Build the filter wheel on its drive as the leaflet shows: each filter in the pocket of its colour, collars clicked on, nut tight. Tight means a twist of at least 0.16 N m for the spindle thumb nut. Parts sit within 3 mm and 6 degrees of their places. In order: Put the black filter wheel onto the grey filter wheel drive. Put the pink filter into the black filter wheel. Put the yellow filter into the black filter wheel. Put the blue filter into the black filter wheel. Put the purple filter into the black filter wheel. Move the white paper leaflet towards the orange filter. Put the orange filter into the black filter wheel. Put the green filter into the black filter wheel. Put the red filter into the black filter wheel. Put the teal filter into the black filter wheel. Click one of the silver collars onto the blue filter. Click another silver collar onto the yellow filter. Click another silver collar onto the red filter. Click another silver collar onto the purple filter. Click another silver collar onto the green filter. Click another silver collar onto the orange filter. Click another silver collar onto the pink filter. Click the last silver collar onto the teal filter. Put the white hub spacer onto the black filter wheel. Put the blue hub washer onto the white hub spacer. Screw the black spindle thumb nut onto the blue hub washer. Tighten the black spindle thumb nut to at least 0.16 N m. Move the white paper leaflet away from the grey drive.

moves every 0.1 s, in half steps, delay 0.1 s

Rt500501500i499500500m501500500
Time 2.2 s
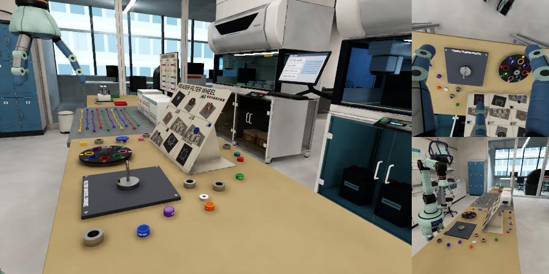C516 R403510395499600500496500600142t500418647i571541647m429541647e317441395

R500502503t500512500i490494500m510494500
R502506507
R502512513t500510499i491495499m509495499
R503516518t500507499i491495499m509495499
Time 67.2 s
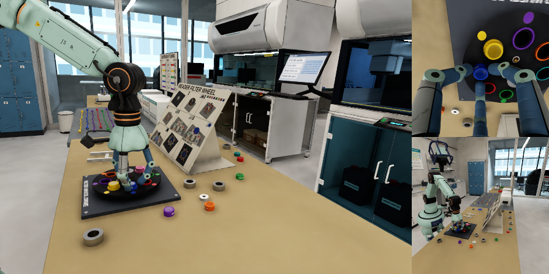C516 R455571387500600500504500600030t500477646i520511646m480511646e377470392

R527466484500494500500
R552478468500488500500
R574496456500480500500
R585506449500476500500
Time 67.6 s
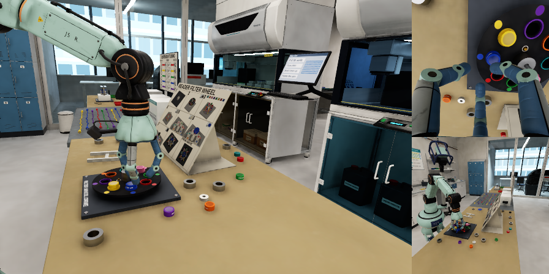C516 R463565382500600500497500600036t500474646i523513646m478513646e379473390

R582512452500478500500
R566514462498482499500
R545512473498490499500
R526506486500496497500
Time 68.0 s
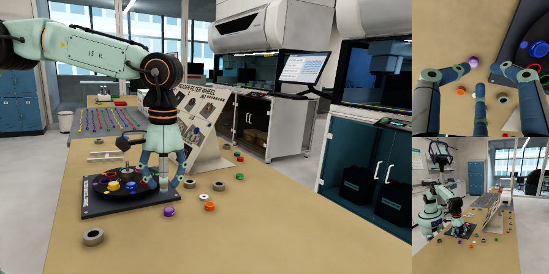C516 R479567372499600500482500598037t500474646i523513646m477513646e392493385

R511502494
hold
R500500500500500500500
hold
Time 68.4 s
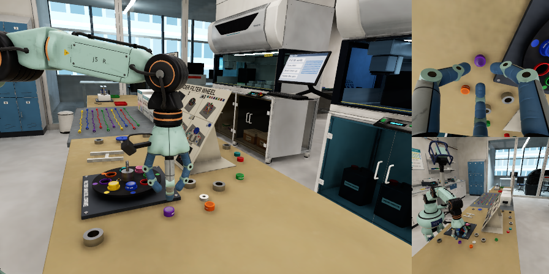C516 R481567371500600500481500598037t500474646i523513646m477513646e395499384

hold
R500516500
R500534500
R501546498
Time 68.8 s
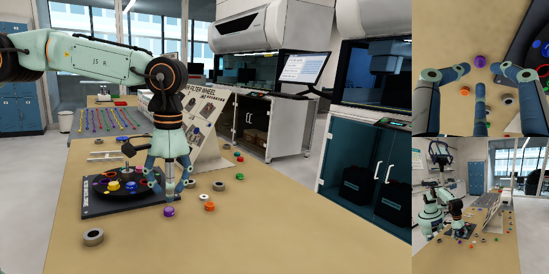C516 R481570371500600500481500598037t500474646i523513646m477513646e395499384

R501546498
R500540500
R500528500
R500514500
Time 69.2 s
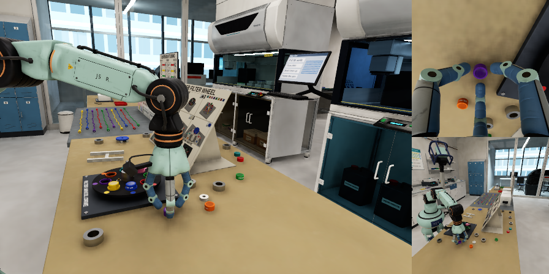C516 R481579371500600500481500598037t500474646i523513646m477513646e396502384

hold
hold
Rt500504500i496498500m504498500
hold
Rt500504500i496498500m504498500
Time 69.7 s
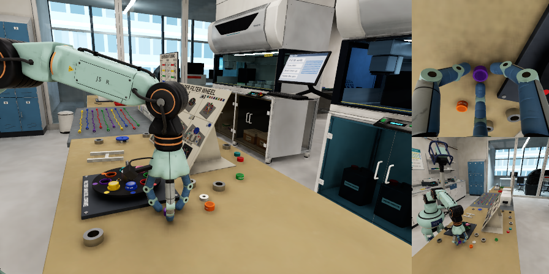C516 R481580371500600500481500598035t500474646i522513646m478513646e396502384

Rt500504500i496498500m504498500
Rt500504500i496498500m504498500
Rt500504500i496498500m504498500
Rt500504500i496497500m504497500
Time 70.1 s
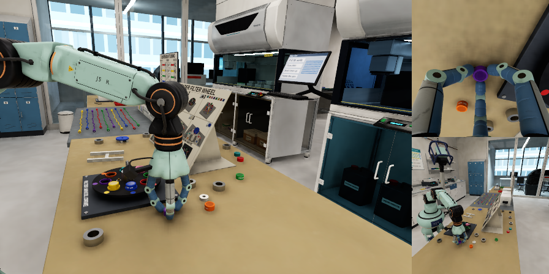C516 R481580371500600500481500598024t500480646i517510646m483510646e396502384

Rt500501500i499499500m501499500
Rt500504498i494496497m506496497
Rt500508496i489493494m511494494
R499498502t500510495i487492492m513492492
R497482503
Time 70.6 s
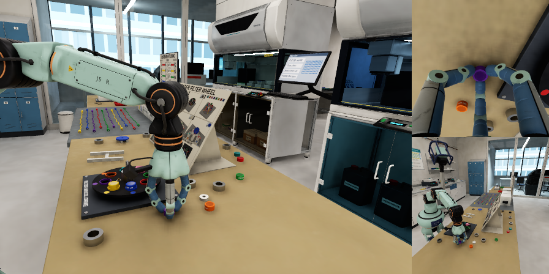C516 R481580371500600500481500598020t500482646i515509646m485509646e396502384

R490462505m512493493
R468446515500494500500i488493494m512494494
R442436529500488500500
R423438539500484500500
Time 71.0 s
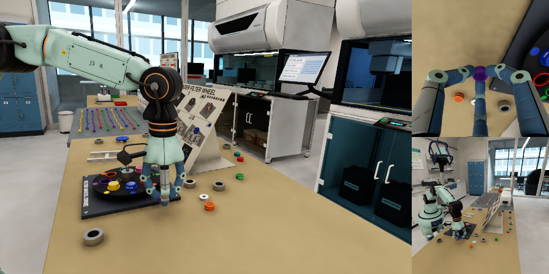C516 R476571373500600500478500598019t500482646i515509646m485508646e393494385

R414448544500484500500
R408460547499482502500
R404472549500480503500
R404488549500482503500
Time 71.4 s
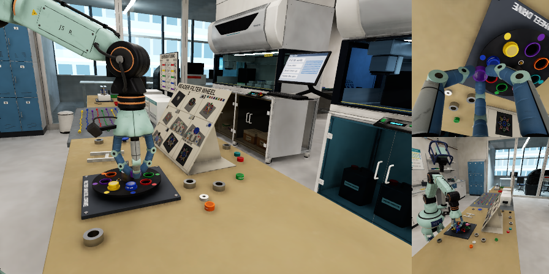C516 R457561383501600499465501594019t500482646i515509646m486508646e377470390

R407504546500482503500
R424526537500486503500
R442542529502490501500
R470544516
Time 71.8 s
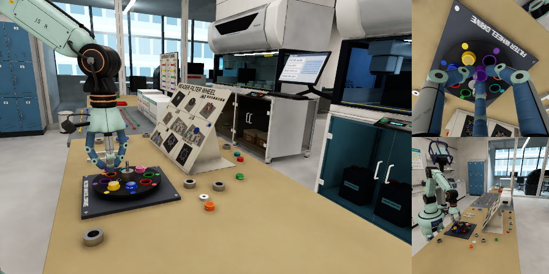C516 R438564392500600500455500589019t500482646i515509646m486508646e363458394

R489536506
R496522502
hold
hold
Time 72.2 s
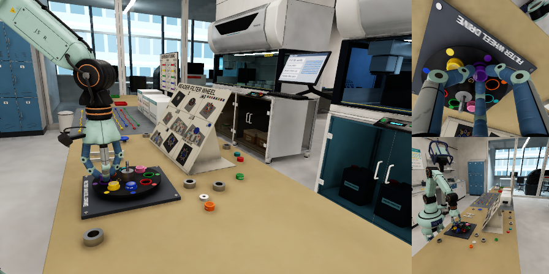C516 R435570394500600500454500589019t500482646i515509646m486508646e363458395

hold
R503504500
R501506498
R501508498
R501510498
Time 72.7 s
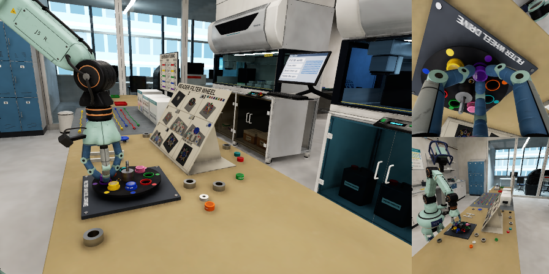C516 R436571394500600500454500589019t500482646i515509646m486508646e364459395

hold
hold
hold
Rt500505498i494496497m506497497
Rt500501500i499500500m501500500
